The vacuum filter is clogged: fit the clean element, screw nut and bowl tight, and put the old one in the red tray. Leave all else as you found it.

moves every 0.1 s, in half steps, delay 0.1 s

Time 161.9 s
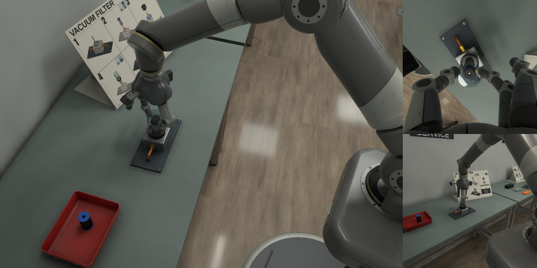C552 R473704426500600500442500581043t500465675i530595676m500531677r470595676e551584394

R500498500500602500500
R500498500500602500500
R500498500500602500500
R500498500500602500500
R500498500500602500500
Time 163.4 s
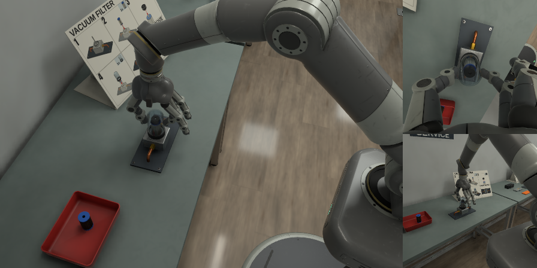C552 R473704425500600500600500492043t500465675i530595676m500531678r470595676e542584376

Rt500514497m500478494
Rt500499500m500500501
Rt500498500m500501500
Rt500497500m500502500
Rt500497499m500503499
Rt500491500i500511494m500510500r500511495
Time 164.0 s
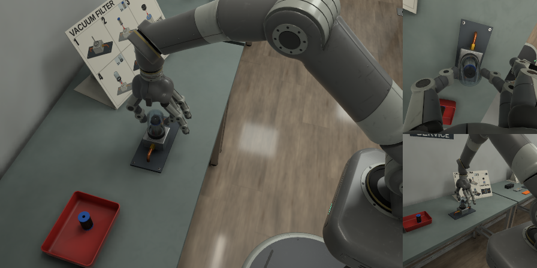C552 R473704425500600500600500490049t500462676i530595676m500535678r470595676e542583377

Rt500484500i500519489m500517499r500520489
Rt500487501i500520488m500513500r500520488
Rt500492500i500518488r500516489
Ri500511492r500511491
Ri500507494r500507494
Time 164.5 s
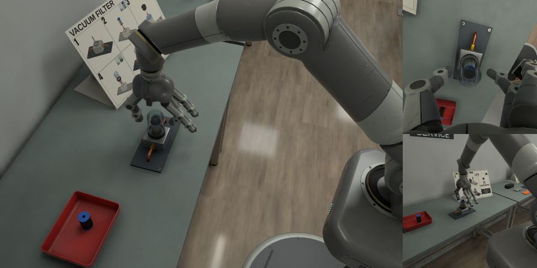C552 R473704425500600500599500490078t500448676i530617664m500550678r470617664e542583377

Ri500504497r500504496
hold
hold
R502480501r500501499
R502454501
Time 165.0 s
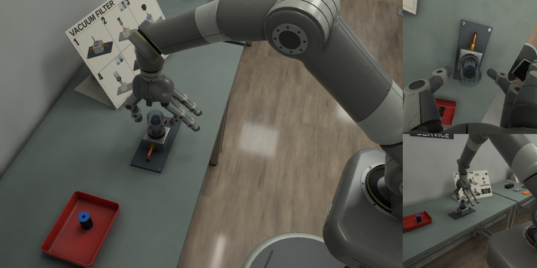C552 R473704425500600500599500490080t500447676i530624657m500550678r470624657e542583377

R503442499504494505500
R505444496510486510500
R509452491514480512500
R514460492516480513500
R520468488516478513500
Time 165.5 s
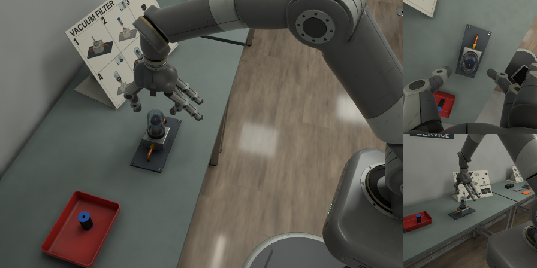C552 R474690425493600506600507499080t500447676i530624657m500550678r470624657e550573372

R525470484517478514500
R530472483517478514500
R536474481519476515500
R539480478519474515500
R542484478518474517500
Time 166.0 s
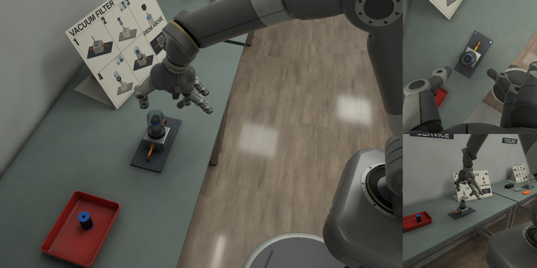C552 R481682421477595519595519523080t500447676i530624657m500550678r470624657e566560364

R542484478518474517500
R542486478518476517500
R539488478517478514500
R533488482516480513500
R524490486510484510500
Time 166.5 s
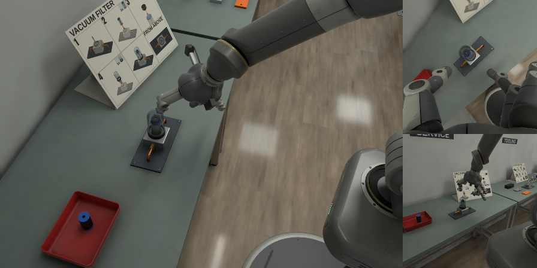C552 R492678415456586527583527549080t500447676i530624657m500550678r470624657e584551359

R518496492508490507500
R509498496
hold
R500500500500500500500
R499500502
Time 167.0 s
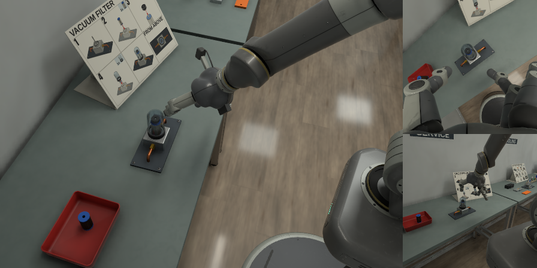C552 R495676413449581529577528558080t500447676i530624657m500550678r470624657e591550359

hold
hold
hold
R500502500
hold
hold
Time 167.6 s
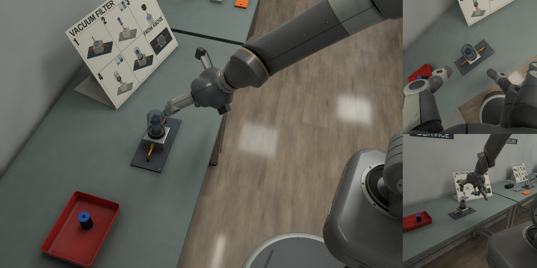C552 R495677413449581529577528558080t500447676i530624657m500550678r470624657e590550359

hold
hold
hold
hold
hold
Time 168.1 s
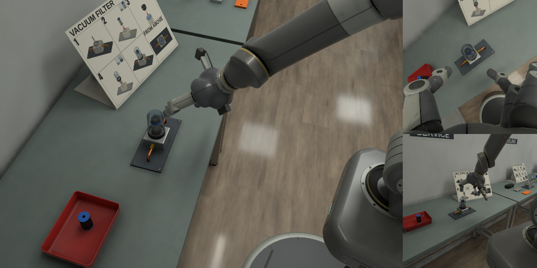C552 R495677413449581529577528558080t500447676i530624657m500550678r470624657e590550359

hold
hold
hold
hold
hold
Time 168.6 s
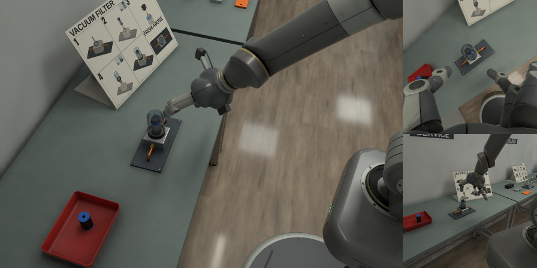C552 R495677413449581529577528558080t500447676i530624657m500550678r470624657e590550359

done
